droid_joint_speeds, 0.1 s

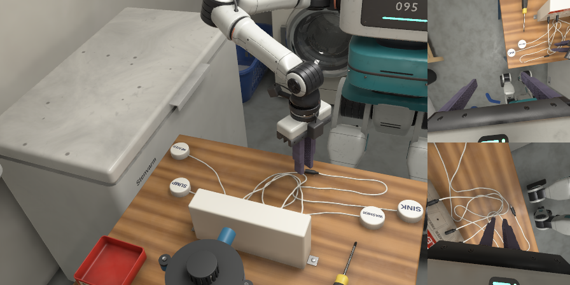R joints 105 36 -112 104 -81 75 2, 448 -161 85, 0 -1 -100, -88 47 0, 20. L joints 145 39 -115 97 -48 98 -128, 395 195 355, 0 0 -100, 0 -100 0, 128. Torso joints 292. Base. Camera 1218 66 894, -64 -39 -66, -41 90 -14

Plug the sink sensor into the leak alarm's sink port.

[-0.04, 0.03, -0.04, 0.36, -0.19, -0.03, -0.34, 0.84, 0.00, 0.00, 0.00, 0.00, 0.00, 0.00, 0.00, 0.00, 0.000, 0.000, 0.000, 0.00]
